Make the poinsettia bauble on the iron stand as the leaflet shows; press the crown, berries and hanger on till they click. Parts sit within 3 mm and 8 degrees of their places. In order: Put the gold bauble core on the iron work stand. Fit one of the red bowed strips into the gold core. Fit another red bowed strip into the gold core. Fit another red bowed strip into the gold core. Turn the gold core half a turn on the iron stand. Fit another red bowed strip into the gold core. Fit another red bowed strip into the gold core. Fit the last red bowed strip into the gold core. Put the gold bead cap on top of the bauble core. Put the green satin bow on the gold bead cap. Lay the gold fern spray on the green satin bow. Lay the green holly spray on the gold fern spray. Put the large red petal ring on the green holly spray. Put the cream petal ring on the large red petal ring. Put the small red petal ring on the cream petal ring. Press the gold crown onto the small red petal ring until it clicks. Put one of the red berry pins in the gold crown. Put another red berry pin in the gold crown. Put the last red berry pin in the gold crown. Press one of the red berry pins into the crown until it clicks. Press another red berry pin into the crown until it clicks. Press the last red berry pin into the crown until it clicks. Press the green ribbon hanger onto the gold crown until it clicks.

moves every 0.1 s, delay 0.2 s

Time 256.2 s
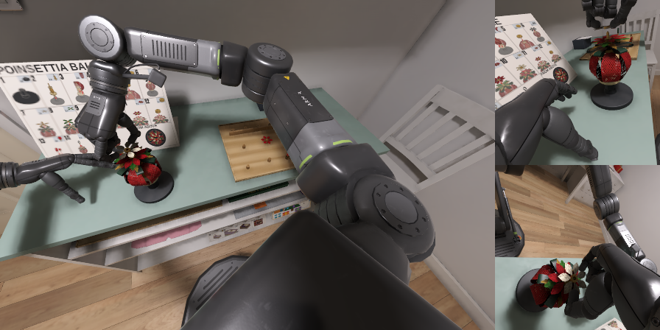C553 R428584320492600503470501405022t517521607i517572608m506544568r490541561l479540555e512544346 L395613314554584499454529416096t515512623i521394624m504394625r487393622l472396602e392587228 E457549

R501502499
R501504500
R501506500
R501507499
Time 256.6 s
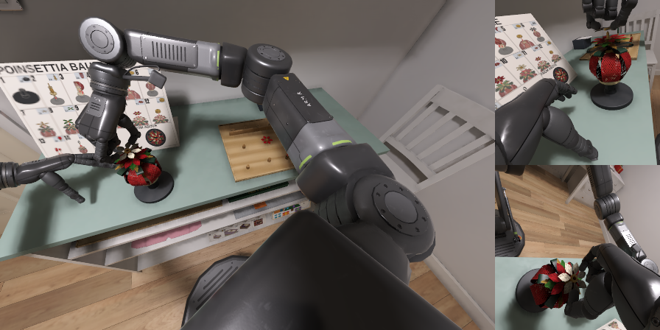C553 R428585320492600503470501405022t517521607i517572608m506544568r490541561l479540555e512544346 L395613314554584499454529416096t515512623i521394624m504394625r487393622l472396602e392587228 E457549

R501506499
R501504500
R501502500
hold
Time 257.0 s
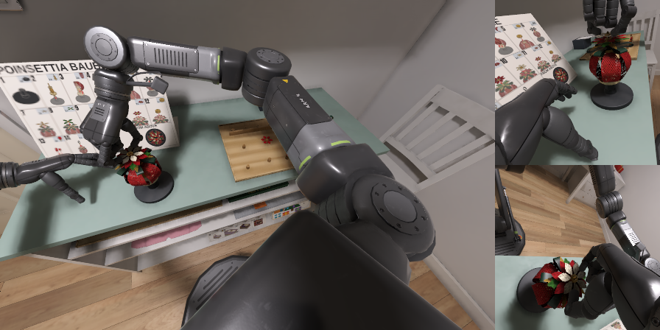C553 R428587320492600503470501405022t517521607i517572608m506544568r490541561l479540555e512546346 L395613314554584499454529416096t515512623i521394624m504394625r487393622l472396602e392587228 E457549

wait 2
Rt500502499r499500500
Rt500499500i500501499m500500502r500500502l500500502
Rt498496500i500505499m500500505r500499505l500498503
Rt499495501i499506500m500500506
Rt499496500i499506500m500500504r500500502l500499502
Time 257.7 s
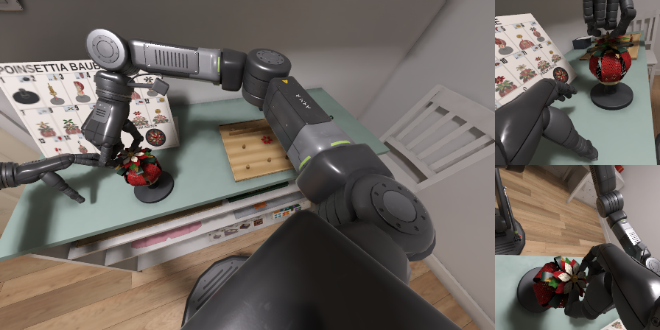C553 R428588320492600503470501405022t517521607i517572608m506544568r490541561l479540555e512546346 L395613314554584499454529416096t515512623i521394624m504394625r487393622l472396602e392587228 E457549

Rt500498500r500500501
Ri500501500l500501501
hold
R501497499
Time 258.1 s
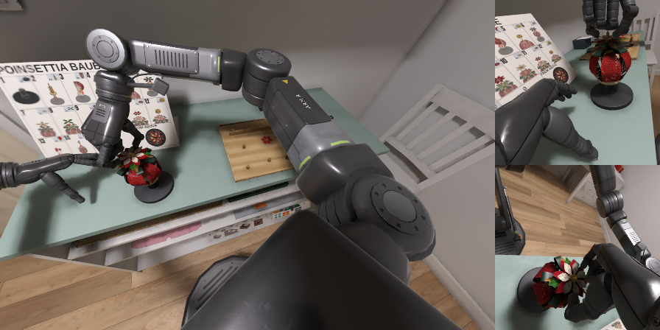C553 R428588320492600503470501405031t516516607i516579607m506543575r490540566l478539559e512546346 L395613314554584499454529416096t515512623i521394624m504394625r487393622l472396602e392587228 E457549

R501494500
R501490500
R501486500e497489498
R501485499e497489498
R501487499e498494499
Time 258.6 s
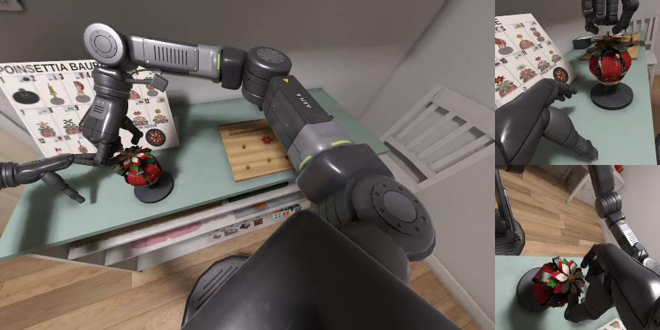C553 R428585321492600503470501405030t516516607i516579607m506543575r490540566l478539559e512545346 L395613314554584499454529416096t515512623i521394624m504394625r487393622l472396602e392587228 E457549

R501492499
hold
hold
hold
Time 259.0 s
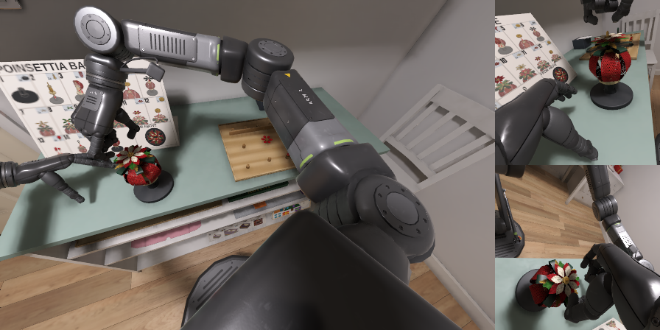C553 R428581320492600503470501405030t516516607i516579607m506543575r490540566l478539559e512542345 L396613314554584499454529416096t515512623i521394624m504394625r487393622l472396602e392587228 E457549

R504498500500502500500t500502499i500498500
R507497502500504500500t500503500i500497500m500500499
R512496506500508500500t500501500i500498500m500500499
R519496510500512499500m499500500
R527498515500516499500m500500501
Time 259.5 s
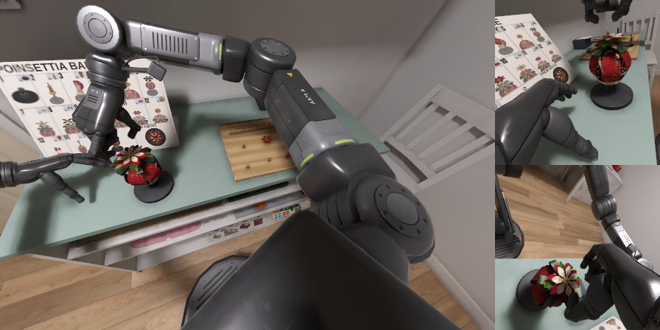C553 R429581321493600503469501405029t516517607i516578607m506543575r490540566l478539559e514542346 L395612314554584499454529416096t515512623i521394624m504394625r487393622l472396602e392586228 E457549

R533501518500519499500e545499509
R537504520499520500500e550499507
R539506520499520500500
R540508521499519499500
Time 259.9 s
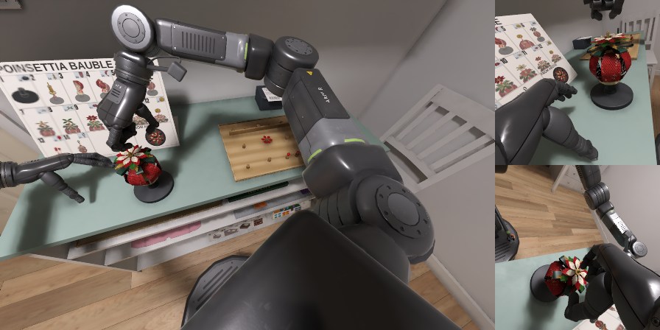C553 R439580327495600505448501414028t516517607i516576608m506543575r490540566l478539559e528541349 L395613314554584499454529416096t515512623i521394624m504394625r487393622l472396602e392586228 E457549

R541510522500519499500
R541512523499520499500
R542513523499520499500e551506491
R542514522499519499500e548505488
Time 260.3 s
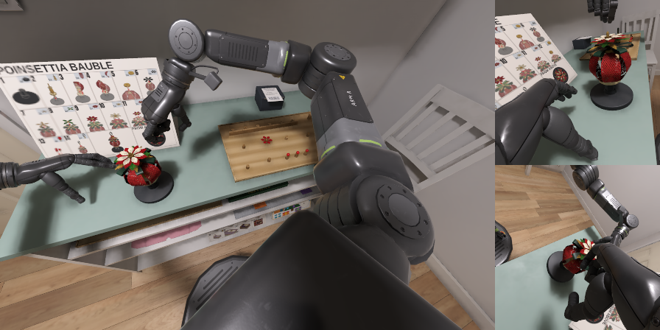C553 R455584336496600505427501432028t516517607i516576608m506544575r490540566l478539559e549543350 L395613314554584499454529416096t515512623i521394624m504394625r487393622l472396602e391587228 E457549

R542514522500519500500
R542515522500519500500
R543516523499519499500
R542515523499519499500
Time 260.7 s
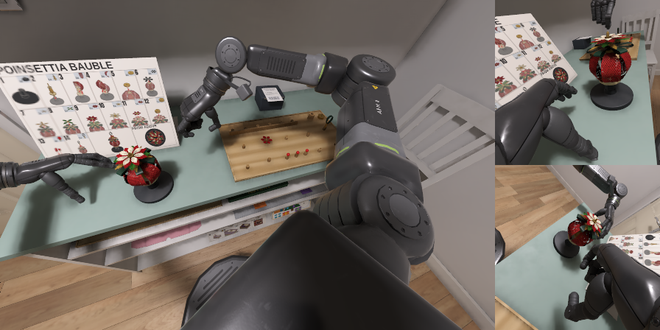C553 R473590346498600504410500456028t516517607i516576608m506544575r490540566l478539559e570546345 L395613314554584499454529416096t515512623i521394624m504394625r487393622l472396602e391586228 E457549

R542516523499520500500
R541516522499520500500
R541517522499520499500
R540517521500519499500
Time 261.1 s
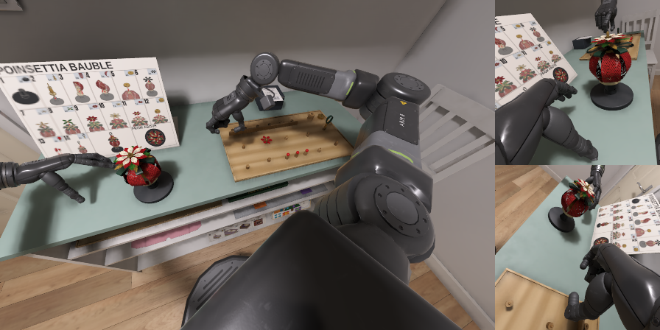C553 R490597356499600503402500482028t516517607i516576608m506544575r490540566l478539559e587550336 L395613314554584499454529416096t515512623i521394624m504394625r487393622l472396602e391586228 E457549

R539517521500519500500
R538516520500520500500
R536516520499520500500
R534516518499519500500e515503483
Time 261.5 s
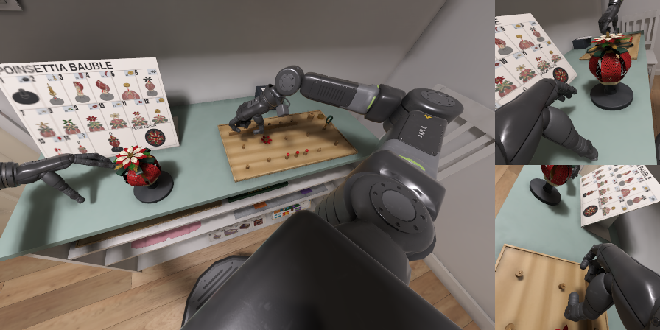C553 R507605365500600502401500511028t516517607i516576608m506544575r490540566l478539559e599552326 L395613314554584499454529416096t515512623i521394624m504394625r487393622l472396602e391586228 E457549

R532516517500519500500e514504484
R526513514500517500500
R518510509500514501500
R511511504500509500500
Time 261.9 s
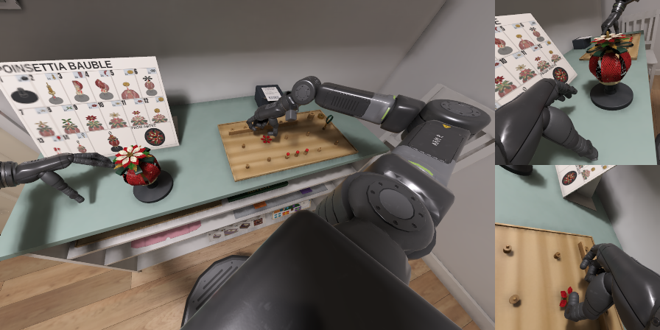C553 R522612373500600500408500538028t516517607i516576608m506544575r490540566l478539559e605553318 L395612314554584499454529416096t515512623i521394624m504394625r487393622l472396602e391586228 E457549

R504511501
R500506500
hold
hold
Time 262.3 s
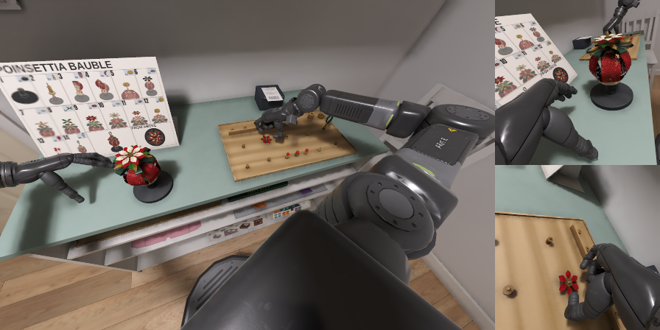C553 R527617376500600500414500551028t516517607i516576608m506544575r490540566l478539559e607553316 L395612314554584499454529416096t515512623i521394624m504394625r487393622l472396602e391586228 E457549

hold
hold
hold
R499498498
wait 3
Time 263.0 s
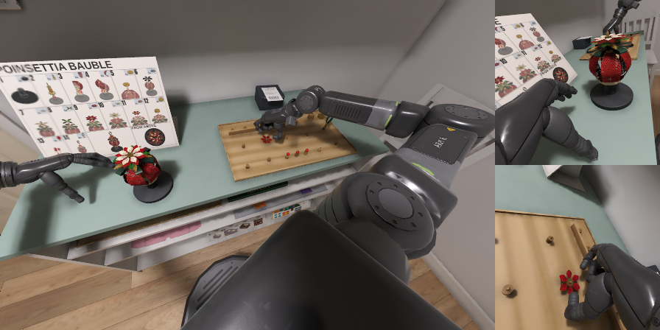C553 R527618376500600500414500550028t516517607i516576608m506544575r490540566l478539559e607553316 L395612314554584499454529416096t515512623i521394624m504394625r487393622l472396602e391586228 E457549

R500503498
R500507498
R500509498
R500509498
R500509498
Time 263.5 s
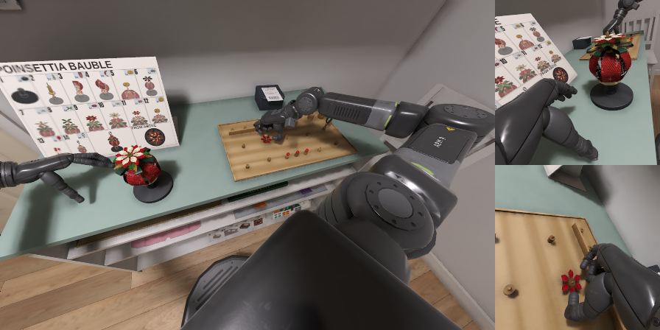C553 R527619376500600500414500550028t516517607i516576608m506544575r490540566l478539559e607553317 L395612314554584499454529416096t515512623i521394624m504394625r487393622l472396602e391586228 E457549

R500507499
hold
R500500499
hold
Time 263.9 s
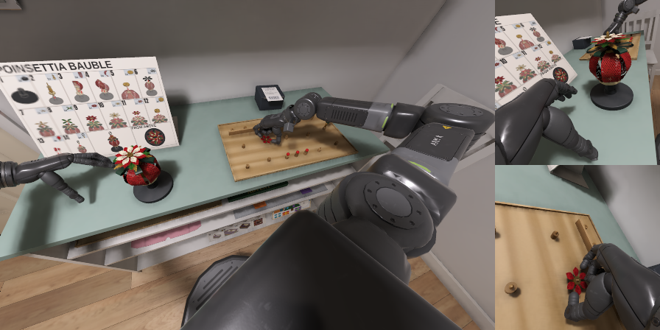C553 R527623375500600500414500550028t516517607i516576608m506544575r490540566l478539559e606553317 L395612314554584499454529416096t515512623i521394624m504394625r487393622l472396602e391586228 E457549

hold
R501498498
hold
hold
hold
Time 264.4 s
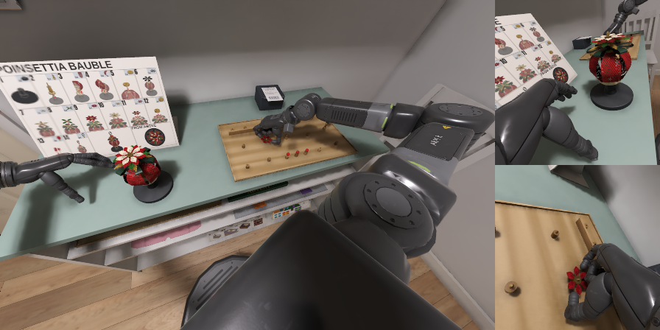C553 R527623375500600500414500550028t516517607i516576608m506544575r490540566l478539559e606553317 L395612314554584499454529416096t515512623i521394624m504394625r487393622l472396602e391586228 E457549

Rt501506499i500495500
hold
Ri501495500
Ri501495500
Ri500495500
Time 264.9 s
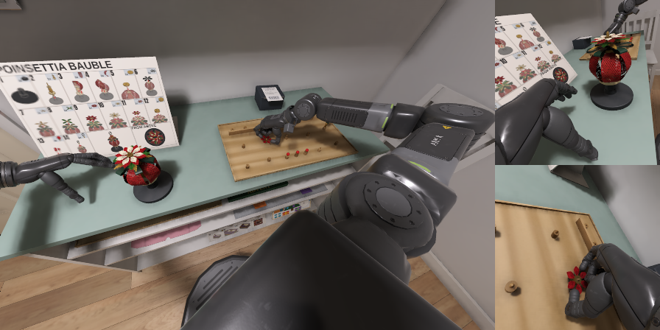C553 R527623375500600500414500550021t516522606i517572608m506544575r490540566l478539559e606553317 L395612314554584499454529416096t515512623i521394624m504394625r487393622l472396602e391586228 E457549

Rt500498500i499500500
Rt500499500i500499499m500500498r500500499
Rm500500497r500500498l501500498
R500498499t500501500i500496499m500500497r500500497
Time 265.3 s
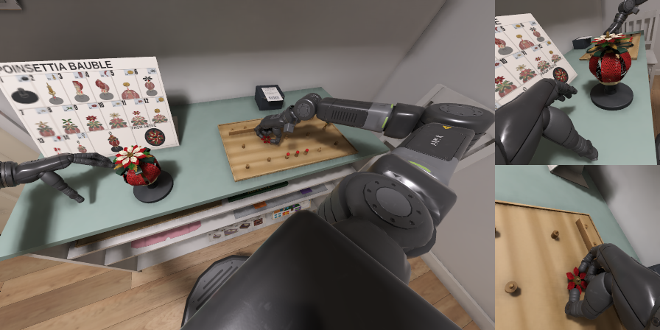C553 R527623375500600500414500550020t517522606i517570608m506544575r490540566l478539559e606553317 L395612314554584499454529416096t515512623i521394624m504394625r487393622l472396602e391586228 E457549

R500497499m500500497l500500497
R500496498t500501500i500497500m500500497r500501498
R500496498t500502500m500500497l500501498
R500495499i500497500r499501498
